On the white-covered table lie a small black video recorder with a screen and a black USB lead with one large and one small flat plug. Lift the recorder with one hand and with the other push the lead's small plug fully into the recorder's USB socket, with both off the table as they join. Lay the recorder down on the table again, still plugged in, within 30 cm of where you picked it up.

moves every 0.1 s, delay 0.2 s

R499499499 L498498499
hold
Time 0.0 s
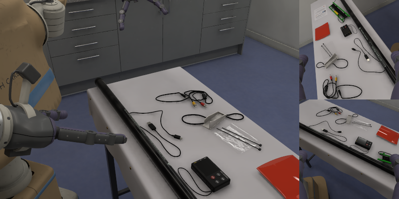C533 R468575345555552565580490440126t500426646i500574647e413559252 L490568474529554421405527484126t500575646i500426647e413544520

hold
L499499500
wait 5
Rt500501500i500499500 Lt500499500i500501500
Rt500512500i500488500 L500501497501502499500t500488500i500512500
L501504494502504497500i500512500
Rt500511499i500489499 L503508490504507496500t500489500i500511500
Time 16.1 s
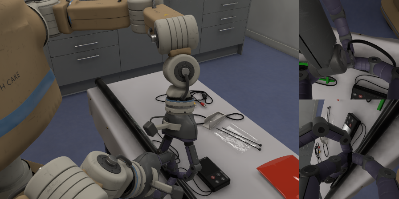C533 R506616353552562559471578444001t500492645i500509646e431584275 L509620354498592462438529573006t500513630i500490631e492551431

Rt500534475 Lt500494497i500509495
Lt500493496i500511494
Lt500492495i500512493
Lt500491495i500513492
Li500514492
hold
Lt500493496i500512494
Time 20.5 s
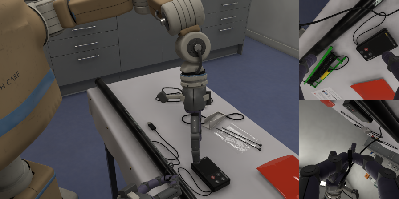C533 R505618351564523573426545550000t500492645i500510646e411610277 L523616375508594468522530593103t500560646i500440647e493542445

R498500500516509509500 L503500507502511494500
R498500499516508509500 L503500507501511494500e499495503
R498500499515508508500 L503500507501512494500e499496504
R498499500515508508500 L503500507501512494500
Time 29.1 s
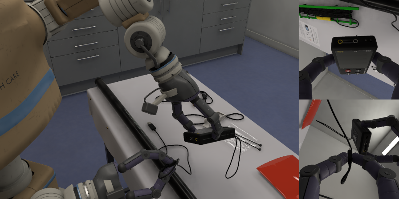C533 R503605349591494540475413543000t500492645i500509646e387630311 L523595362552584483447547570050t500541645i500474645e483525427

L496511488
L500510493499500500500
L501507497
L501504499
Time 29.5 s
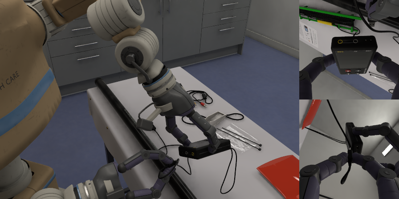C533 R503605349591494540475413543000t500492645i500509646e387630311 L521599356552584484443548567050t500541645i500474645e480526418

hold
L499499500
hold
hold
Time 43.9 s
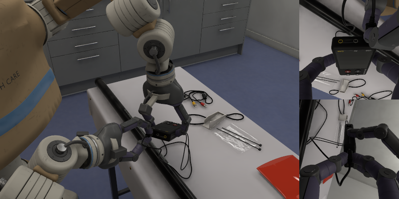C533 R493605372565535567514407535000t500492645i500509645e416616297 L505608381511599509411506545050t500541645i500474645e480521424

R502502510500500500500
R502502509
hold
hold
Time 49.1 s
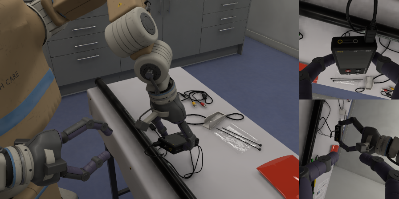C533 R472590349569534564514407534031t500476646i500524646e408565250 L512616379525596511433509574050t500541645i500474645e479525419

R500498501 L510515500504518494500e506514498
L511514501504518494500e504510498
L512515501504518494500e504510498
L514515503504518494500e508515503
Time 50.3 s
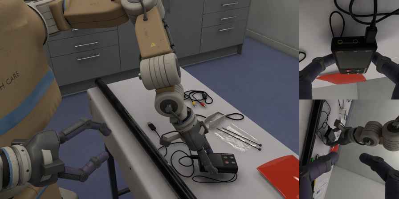C533 R472590349568534564514407534031t500476646i500524646e407559249 L535638383550587498501501600050t500541645i500474645e490546427

L512508505e502515504
L506506503
L502504502
hold
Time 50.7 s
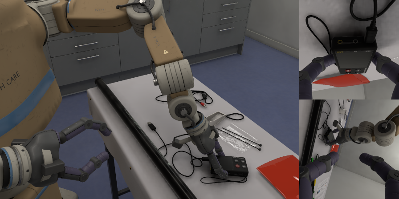C533 R472590349568534564514407534031t500476646i500524646e407559249 L544644386552585496510499600050t500541645i500474645e492553431

hold
R499499501 L499499501
hold
Lt500477496i500532488
Lt500499500i500501500
Lt500502500i500498500
Lt500504500i500496500
Lt500509500i500484500
Lt500515500i500476500
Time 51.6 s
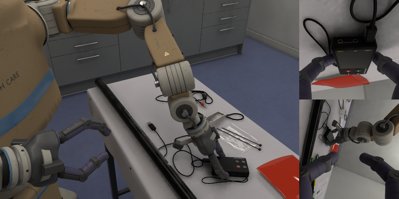C533 R472590349568534564514407534031t500476646i500524646e407559249 L545645386552585495509500600054t500543645i500472646e493554432

L499499501t500509500i500482500
Lt500500501i500491500
Lt500494500
Lt500495500
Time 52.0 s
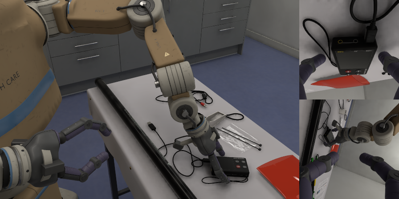C533 R472590349568534564514407534031t500476646i500524646e407559249 L545645386552585496509499600083t500554646i500455646e492554432

hold
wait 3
L499496501
L499491501
L497484501
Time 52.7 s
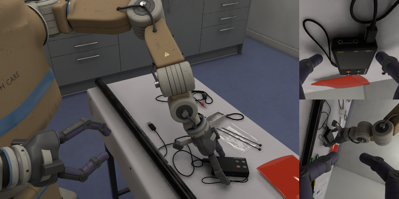C533 R472590349568534564514407534031t500476646i500524646e407559249 L545645386552585496509499600083t500550646i500450646e492555431

L493476502
L488469502
L483462502
L480460502
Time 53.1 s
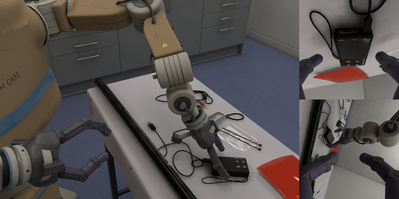C533 R472590349568534564514407534031t500476646i500524646e407559249 L544640386552585495509500600083t500550646i500450646e493551433

L480463503e495474505
L483470503e495478503
L488479502
L492488502
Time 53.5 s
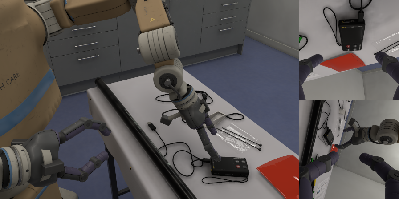C533 R472590349568534565514407534031t500476646i500524646e407559249 L536623387553585495510500600083t500550646i500450646e491540437

hold
hold
hold
hold
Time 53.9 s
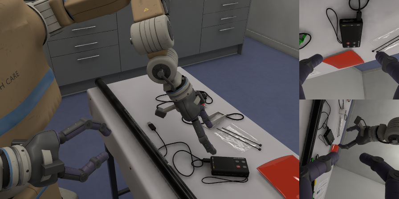C533 R472590349568534564514407534031t500476646i500524646e407559249 L533619387552585495509500600083t500550646i500450646e490535438

hold
hold
hold
hold
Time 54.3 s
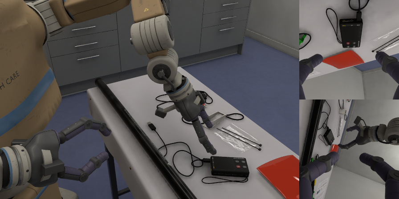C533 R472590349568534564514407534031t500476646i500524646e407559249 L533619387552585496509499600083t500550646i500450646e490536438

hold
hold
hold
hold
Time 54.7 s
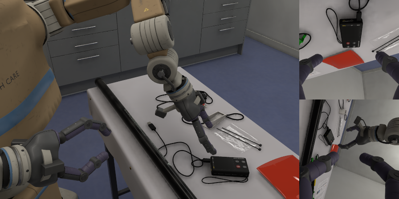C533 R472590349568534564514407534031t500476646i500524646e407559249 L533619387552585496509499600083t500550646i500450646e490536438

done
